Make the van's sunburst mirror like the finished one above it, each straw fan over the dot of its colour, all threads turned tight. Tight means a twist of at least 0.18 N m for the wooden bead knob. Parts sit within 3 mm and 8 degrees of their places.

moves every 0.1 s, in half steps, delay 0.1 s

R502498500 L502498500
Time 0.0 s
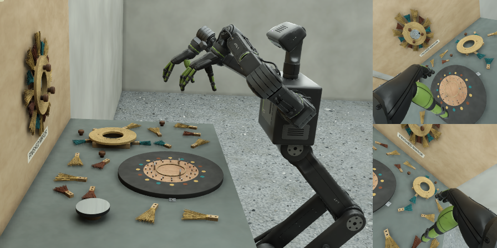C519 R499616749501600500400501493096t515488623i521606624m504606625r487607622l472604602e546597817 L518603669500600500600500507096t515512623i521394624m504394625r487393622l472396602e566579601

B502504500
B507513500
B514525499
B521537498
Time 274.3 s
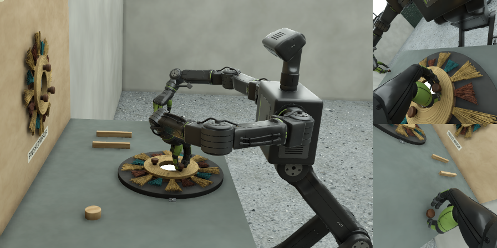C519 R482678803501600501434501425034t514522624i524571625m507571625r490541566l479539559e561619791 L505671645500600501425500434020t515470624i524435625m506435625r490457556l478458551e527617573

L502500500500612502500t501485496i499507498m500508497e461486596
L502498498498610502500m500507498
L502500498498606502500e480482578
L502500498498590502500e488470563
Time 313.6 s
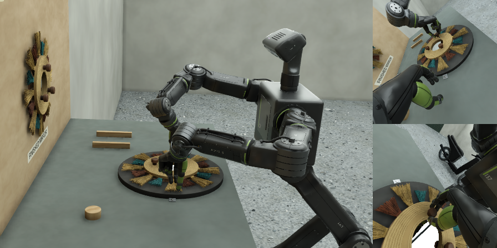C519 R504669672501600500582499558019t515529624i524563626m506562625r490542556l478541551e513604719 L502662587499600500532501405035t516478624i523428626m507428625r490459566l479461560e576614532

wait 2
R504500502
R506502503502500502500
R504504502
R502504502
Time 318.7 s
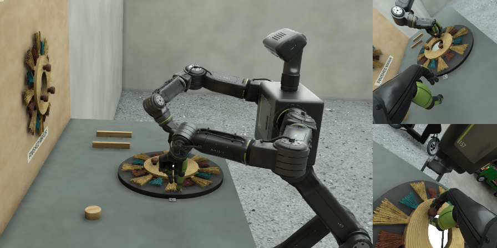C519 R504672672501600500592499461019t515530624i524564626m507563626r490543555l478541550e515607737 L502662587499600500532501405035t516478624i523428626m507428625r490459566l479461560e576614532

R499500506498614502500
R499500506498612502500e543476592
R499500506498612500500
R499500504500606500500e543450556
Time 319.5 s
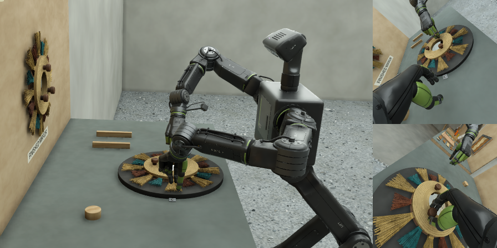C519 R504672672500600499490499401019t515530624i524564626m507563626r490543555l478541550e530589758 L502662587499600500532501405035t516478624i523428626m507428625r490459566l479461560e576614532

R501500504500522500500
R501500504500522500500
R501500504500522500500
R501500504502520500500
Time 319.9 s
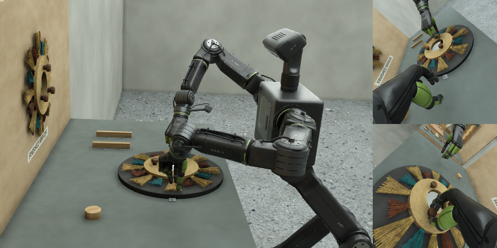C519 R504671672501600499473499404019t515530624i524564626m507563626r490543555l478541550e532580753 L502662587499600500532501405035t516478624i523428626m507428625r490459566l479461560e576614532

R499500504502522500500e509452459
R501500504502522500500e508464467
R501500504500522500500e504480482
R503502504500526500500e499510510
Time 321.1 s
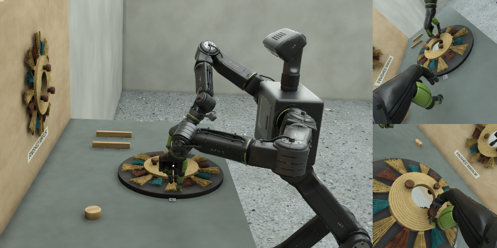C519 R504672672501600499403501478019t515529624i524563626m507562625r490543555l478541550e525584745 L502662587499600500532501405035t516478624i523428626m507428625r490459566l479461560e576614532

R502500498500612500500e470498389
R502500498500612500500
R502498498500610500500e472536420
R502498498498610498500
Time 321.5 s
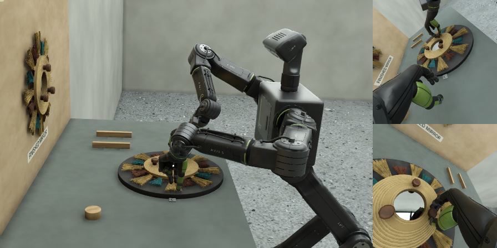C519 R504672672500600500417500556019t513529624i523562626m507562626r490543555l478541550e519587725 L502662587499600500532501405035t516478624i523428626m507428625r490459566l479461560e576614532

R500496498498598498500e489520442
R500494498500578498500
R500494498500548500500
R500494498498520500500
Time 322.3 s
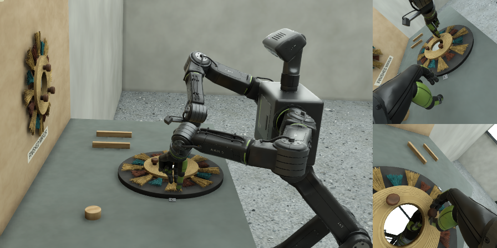C519 R504672672500600500462500592019t513529624i523562626m507563626r490543555l478541550e517591716 L502662587499600500532501405035t516478624i523428626m507428625r490459566l479461560e576614532

R500500498498480500500t500499500i500501500m500501500
R500500498498464500500t500497500i500503500m500503500
R502500498498432498500t500496500i500504500m500505500e508480529
R502500500500404498500t501493499i500509499m500508499r500499502l500500502
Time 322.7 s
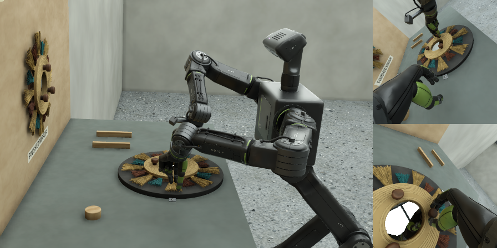C519 R504672672500600499437501577025t513526624i524565626m507566626r490543555l478541550e518589719 L502662587499600500532501405035t516478624i523428626m507428625r490459566l479461560e576614532

R503498504500392500500t501496500i500507499m500507499r500498506l500499503
R505498507500390500500m500504499r500499505l501498506e517486587
R503498504500390500500t501500500i500501500r500500505l501499503
R502498502500390502500i500499500m500499500r500499505l501498503e529500603
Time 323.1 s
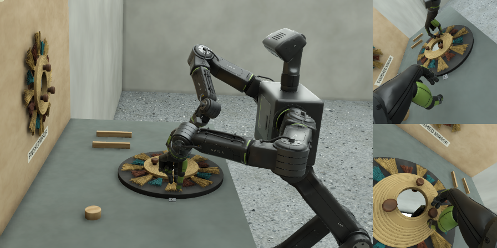C519 R504672672501600500400501507036t514522624i524572625m507573625r490541561l478540555e521586737 L502662587499600500532501405035t516478624i523428626m507428625r490459566l479461560e576613532

R501500504500390502500l501499503
R501498504500394500500r500499503e541504590
R499498504498408500500r500500502
R500498502498424500500l500500501e527478528
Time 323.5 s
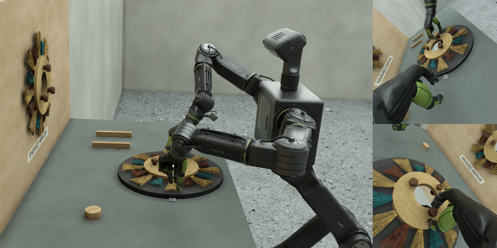C519 R505672672501600500428500431034t514522624i524571625m507572625r490540566l479539558e529587755 L502662587499600500532501405035t516478624i523428626m507428625r490459566l479461560e576614532

R500498502500432500500l500500501
R498496502500444500500
R498496502498458500500e509468479
R498496502498466502500
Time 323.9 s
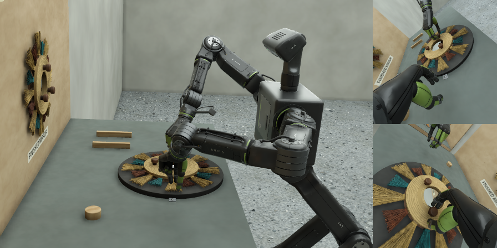C519 R504672672501600500456500410034t514522624i524571625m507572625r490540566l479539559e533578752 L502662587499600500532501405035t516478624i523428626m507428625r490459566l479461560e576614532

R500498502500466502500
R502500502500466500500e486578549
R502500502500464500500
R502498502500458500500e486586532
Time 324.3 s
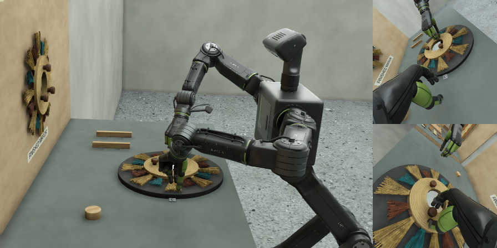C519 R504672672500600500480500402034t514522624i524571625m507572625r490540566l479539559e530591760 L502662587499600500532501405035t516478624i523428626m507428625r490459566l479461560e576614532

R502498500500438500500e479606521
R502498502500420500500e473612503
R500498502500406500500
R500498500500396502500
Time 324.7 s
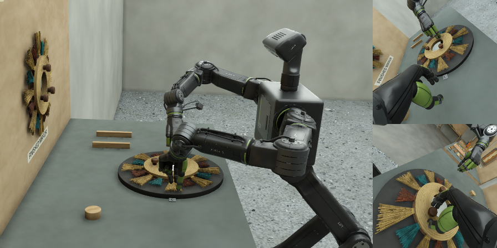C519 R504672673501600500534500406034t514522624i524571625m507572625r490540566l479539559e525612760 L502662587499600500532501405035t516478624i523428626m507428625r490459566l479461560e576614532

R500498498500390502500e456526420
R502500498500388500500
R502498500500390500500e462504400
R502498500500390502500e472488404
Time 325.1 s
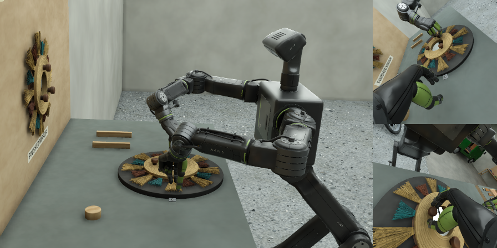C519 R503672672501600499592499460034t514522624i524571625m507572625r490540566l479539559e516616742 L502662587499600500532501405035t516478624i523428626m507428625r490459566l479461560e576614532

R502498500502402502500
R502498502502422502500e488488434
R501500504502452502500
R499498504
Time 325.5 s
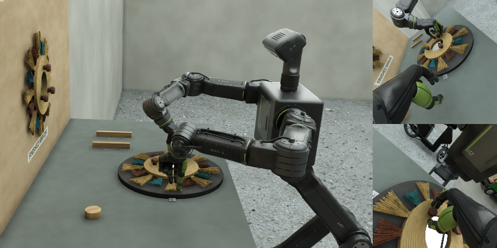C519 R504672672501600499599499517034t514522624i524571625m507572625r490540566l479539559e513614728 L502662587499600500532501405035t516478624i523428626m507428625r490459566l479461560e576614532

hold
R502498502
Rt501501500i500499500m500498500
R502498500500502500500t501511500i500489500m500489500
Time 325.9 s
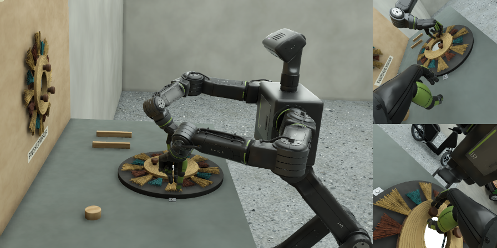C519 R503672672501600499598500518034t515522624i524571625m507571625r490540566l479539559e513614728 L502662587499600500532501405035t516478624i523428626m507428625r490459566l479461560e576614532

R502498502502508500500m500489500
R504498502502522500500t500510500i500490500m500493500
R499498504500538502500t500498500i499500499m500500499
R499500504500566502500t501506497i499499498m499498497r500500498l500501498e509500552
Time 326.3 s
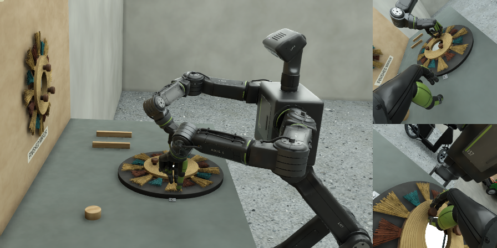C519 R504672672500600500600500502021t514529625i525565626m507566626r490540566l479539559e513614731 L502662587499600500532501405035t516478624i523428626m507428625r490459566l479461560e576614532

R499500504500592500500t503512495i498495497m499494496r500500497l501500497
R499500504498606500500t502513496l501501497e525496588
R501498504498610502500t502513497i499491498m500492498r500500497l501501497
R503498504498612502500t501512497r500500497e541484592
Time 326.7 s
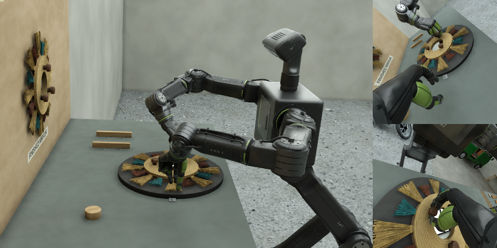C519 R504672672500600501576501435020t515531623i524566625m506565624r490540563l479540556e518613748 L502662587499600500532501405035t516478624i523428626m507428625r490459566l479461560e576614532

R501498504498610500500l500500498
R502498502498602500500r500500497l500500498
R502500502498592502500l500500498e535446541
R502500502498582502500
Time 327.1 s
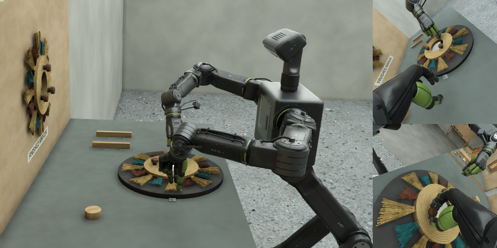C519 R504672672500600501512501401019t515530623i524565625m506564625r490540559l479540553e527606762 L502662587499600500532501405035t516478624i523428626m507428625r490459566l479461560e576614532

R502500502500570500500t502513496m500494498r500501497l500501498
R502500502500560500500
R502500502500554500500e509454491
R504500502498554500500e504490499
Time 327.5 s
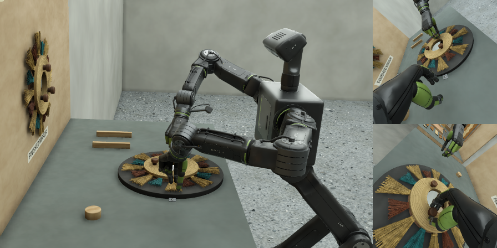C519 R504672672500600501466501406019t515530623i524565625m506564625r490541557l478541551e530593762 L502662587499600500532501405035t516478624i523428626m507428625r490459566l479461560e576614532

R504500502500560500500r500501499l500501500e495530509
R504500501500566500500e485558508
R502500500500572500500e477558493
R502500500498584500500
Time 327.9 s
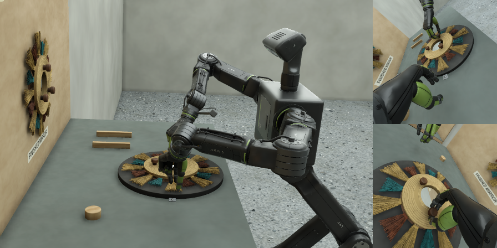C519 R504672672501600501427501432019t514530623i524565625m506564625r490542556l478542551e528602762 L502662587499600500532501405035t516478624i523428626m507428625r490459566l479461560e576614532

R502500500500596502500
R502500498500606502500e451498411
R500500498500610500500
R500498498500610500500
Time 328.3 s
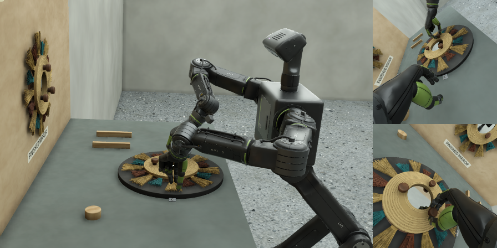C519 R504672672501600499400501500019t514530623i524564625m506564625r490542556l478542551e519604746 L502662587499600500532501405035t516478624i523428626m507428625r490459566l479461560e576614532

R500498498502610500500t504514496i498494498r499501499e468496389
R502500498502610498500e484464389
R500498500500610500500e494466402
R500498500500598500500e502474426
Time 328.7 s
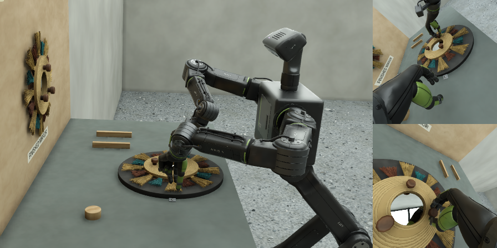C519 R504672672500600500431500572019t513530623i523564625m506564625r490543556l478542551e515600725 L502662587499600500532501405035t516478624i523428626m507428625r490459566l479461560e576613532

R500498500500578498500e503482446
R500498500500548498500t506514496
R502498500500520500500
R502498500
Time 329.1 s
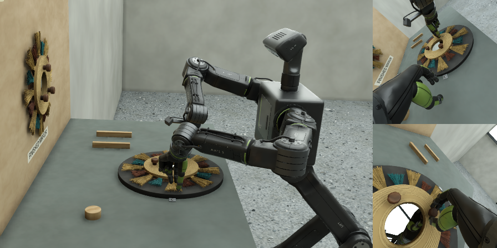C519 R504672672500600500463500593020t514530623i523564625m506564625r490543556l478542551e515597718 L502662587499600500532501405035t516478624i523428626m507428625r490459566l479461560e576613532

hold
R502498502500500500500
hold
hold
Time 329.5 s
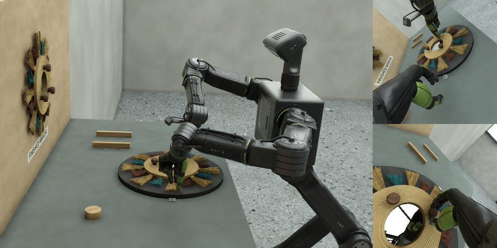C519 R504672672499600500463500593020t515530623i523565625m506564625r490543556l478542551e515597718 L502662587499600500532501405035t516478624i523428626m507428625r490459566l479461560e576613532

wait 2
R500498500500496498500t502507498i500497499m500497499
R500498500500492498500t499500500i500500501m500499500
R500498500500480498500t500498500i500502500m500502500
R500498500500464498500t500496500i500504500m500504500
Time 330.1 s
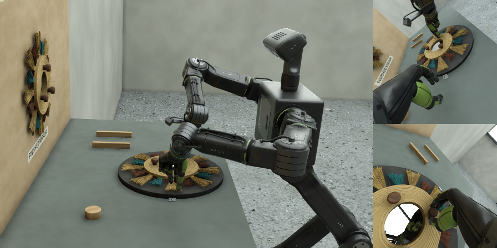C519 R504672672500600500456500590022t514528624i523566626m506565625r490543556l478542551e515597718 L502662587499600500532501405035t516478624i523428626m507428625r490459566l479461560e576613532

R502500500500434498500t501496500i500504500m500504500
R504498502500406498500i500503500e509478554
R505498505500392500500m500503500r500500501l500500501
R505498505500390500500t500498500i500501500r500498504l501498503e519484587
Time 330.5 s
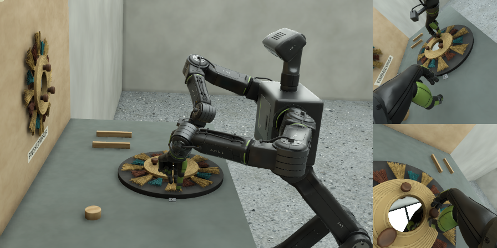C519 R504672671501600500417501556030t515525624i523569625m506569625r490543556l478542551e517593729 L502662587499600501532501405035t516478624i523428626m507428625r490459566l479461560e576613532

R503498504500390500500i500501500r500499504l501497504
R501498504500390500500t500498501i500501500r500498507l500499504e535498605
R499498504500390500500i500501500l500499502
R499498504500394500500r500500504l500500502e543502592
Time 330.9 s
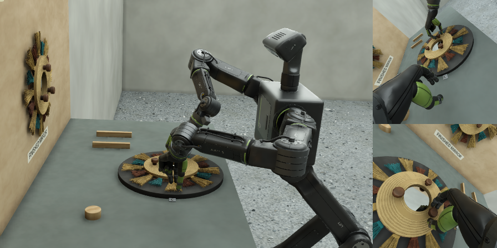C519 R505672672501600501403501477033t515523624i523570625m506571625r490541562l478540555e524593751 L502662587499600500532501405035t516478624i523428626m507428625r490459566l479461560e576614532

R499498504500408500500r500500502
R499498504500424500500r500500502l501500502e528478530
R500498502498432498500e522462505
R498496502498440500500l501500502
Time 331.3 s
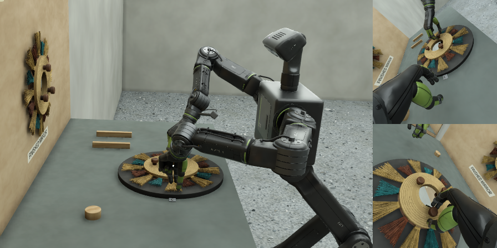C519 R505673673501600501442502419034t515522625i523571625m506571625r490540565l478539558e530588758 L502662587499600500532501405035t516478624i523428626m507428625r490459566l479461560e576614532

R498496502498448502500r500500501e504492501
R500498502500452502500l500500502e496534518
R500498502500454500500e490566529
R502498502500450500500
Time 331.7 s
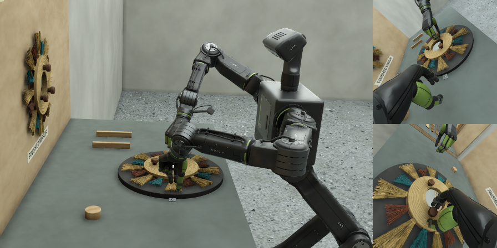C519 R504672672500600501471501404034t515522625i523571625m506571625r490540566l479539559e530593761 L502662587499600500532501405035t516478624i523428626m507428625r490459566l479461560e576614532

R502498502500440500500
R502498500500430500500
R502498500500420500500
R502498500500406500500e462544451
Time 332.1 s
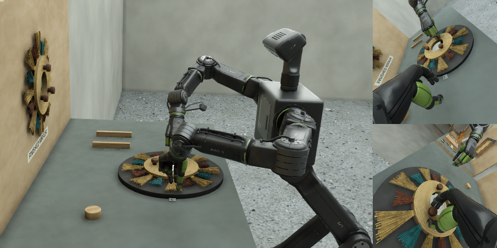C519 R504672673500600501516501401034t515522625i523571625m506571625r490540566l478539560e526607761 L502662587499600500532501405035t516478624i523428626m507428625r490459566l479461560e576614532

R500500500500396500500
R500498498500390500500e458522418
R502498500500388500500
R502498500500388500500e466506401
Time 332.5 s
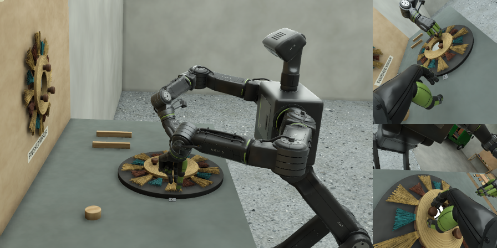C519 R503672672500600500581500441034t515522625i523571625m506571625r490540566l478539560e517613744 L502662587499600500532501405035t516478624i523428626m507428625r490459566l479461560e576614532

R502500500502394500500
R502498502502412502500
R502498502502434502500e491492444
R499498504502464502500
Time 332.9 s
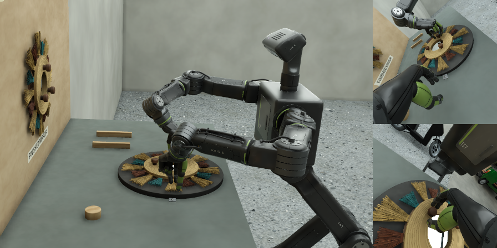C519 R504672672501600499600499508034t515522625i523571625m506571625r490540566l478539560e513613729 L502662587499600500532501405035t516478624i523428626m507428625r490459566l479461560e576614532

hold
hold
R502500502500500500500
hold
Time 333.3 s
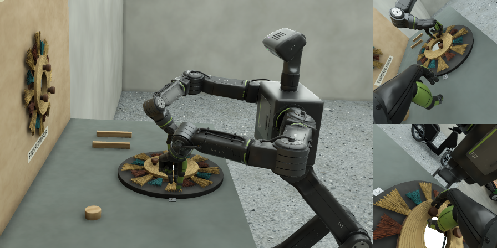C519 R503672672500600500598500518034t515522625i523571625m506571625r490540566l478539560e513612728 L502662587499600500532501405035t516478624i523428626m507428625r490459566l479461560e576613532

hold
R504498502500504500500t500508500i500494500m500493500
R504496502500512500500t500512500i500489500m500488500
R502496502500528500500t500503499i500499500m500499500
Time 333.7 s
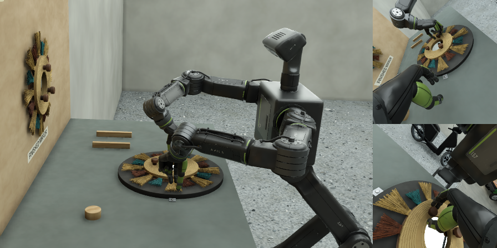C519 R504672672501600500599499516027t515526625i523568625m506568625r490540566l478539560e513612728 L502662587499600500532501405035t516478624i523428626m507428625r490459566l479461560e576613532

R501498504500546500500t501506498i500498499m500499499r500500498l501500499
R499500504500572502500t502511496i499496498m500497497r500500497l501500497e511498556
R501500504500596502500t502515496i499493498m500493497
R501498504498608500500t502511497m500494498r500500497l501500497e528494592
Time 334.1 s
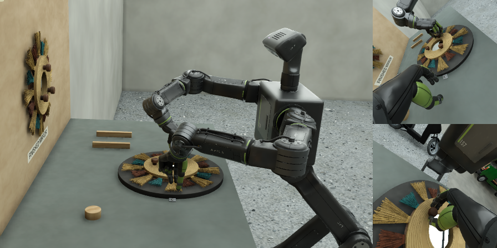C519 R503672672500600501596500474020t515531623i524567625m506566625r490540564l479539558e515612740 L502662587499600500532501405035t516478624i523428626m507428625r490459566l479461560e576613532

R503498504498610500500t502512497i499493498m500494498r500500497l501500497
R503498504500608500500e540482584
R504498502500606502500t502514496i499491498m500493498r500500497l500500498
R504498502498598502500l500500498e539460555
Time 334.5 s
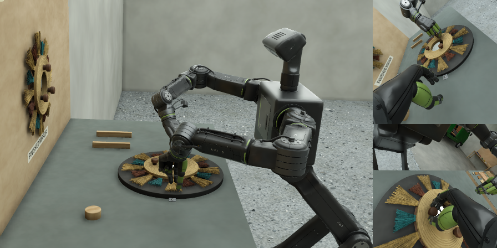C519 R504672672501600501548501412020t514531624i524566625m506566624r490540561l479539555e524608758 L502662587499600500532501405035t516478624i523428626m507428625r490459566l479461560e576614532

R504498502498588502500e534442535
R502500502498578500500t503514496i498492498r500501497l500501498e525428509
R502500502498564500500
R502498502500552500500
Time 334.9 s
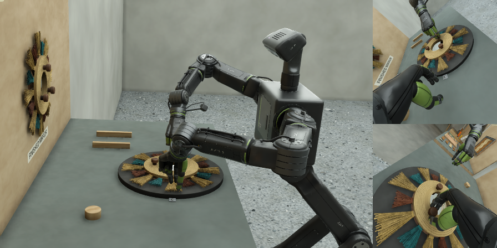C519 R504672673500600500487500401019t514531624i524566625m506565625r490540558l479540553e530594762 L502662587499600500532501405035t516478624i523428626m507428625r490459566l479461560e576613532

R502500502500548500500e509450479
R504500501500550500500r500501499l500501499e503484492
R504500501500556500500e495526509
R504500501500562500500e486556516
